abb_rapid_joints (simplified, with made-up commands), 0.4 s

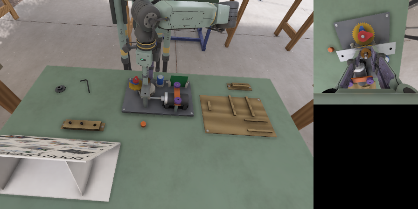R joints -63 105 65 130 62 99 38, 547 -34 956, -1 0 -100, -94 35 1, 28. Torso joints 607. Base. Camera 1026 -79 1411, -59 12 -80, 14 99 4
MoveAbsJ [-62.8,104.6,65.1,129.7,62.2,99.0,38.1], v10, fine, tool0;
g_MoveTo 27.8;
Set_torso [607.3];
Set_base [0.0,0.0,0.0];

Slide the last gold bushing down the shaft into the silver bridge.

MoveAbsJ [-62.8,104.0,66.3,130.3,63.3,98.4,37.9], v20, fine, tool0;
g_MoveTo 18.7;
Set_base [0.1,0.0,0.0];
